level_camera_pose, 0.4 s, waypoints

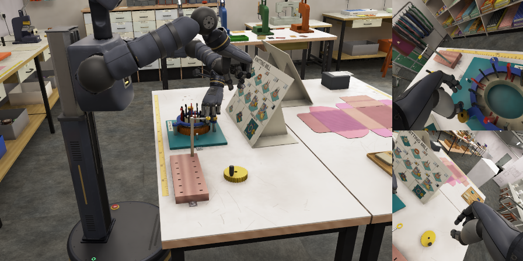R 107 311 1007, 0 100 0, 92 0 39, 4, tips 15 33 125, 16 61 125, 6 43 74, -10 40 66, -21 39 59. L 35 548 1306, 0 100 0, 38 0 93, 28, tips 11 -28 123, 24 -71 125, 6 -71 125, -10 -40 66, -21 -40 59. Base. Camera 629, -1 41 91, 100 3 0
R527578502500600500592500539004t500500500i500500500m500500500r500500500l500500500 L509637577500600500538500593028t500500500i500500500m500500500r500500500l500500500 B500500500

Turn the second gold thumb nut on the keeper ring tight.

R527578502500600500592500538004t500499500i499500500r500501499l500500499 L512637582500600500537500593036t507509502
